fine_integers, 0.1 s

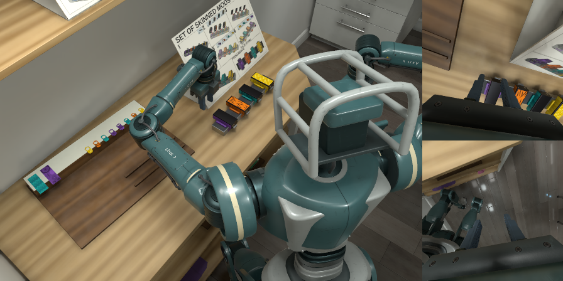R 303 -262 1004, 0 0 -100, 49 -87 0, 50. L 531 133 905, 1 1 -100, 62 -78 0, 36. Base. Camera -337 350 1876, 58 -15 -80, -29 -96 -3
30250,-26172,100438,30367,7915,29,4964,53078,13293,90487,-29661,-10298,-166,3571,0,0,0

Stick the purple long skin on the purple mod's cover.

30238,-26165,100419,30354,7913,29,4964,51464,18593,90514,-29718,-10034,-32,3571,3,0,1
